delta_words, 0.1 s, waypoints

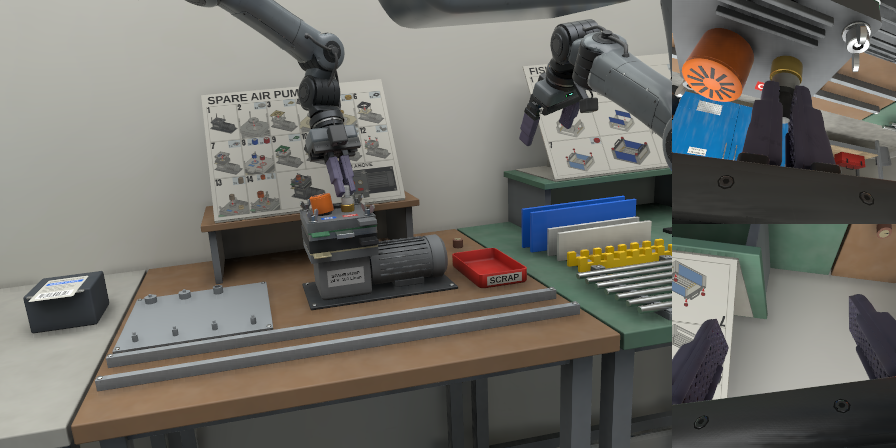R 428 133 1179, -3 79 61, -91 23 -34, 94. L 0 200 1065, 17 86 -47, 94 0 34, 10. Base. Camera 1268, -2 24 97, 100 9 0

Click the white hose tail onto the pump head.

R right 1 tipaway 0 L down 8 near 2 tipaway 1 close 10 B500500500
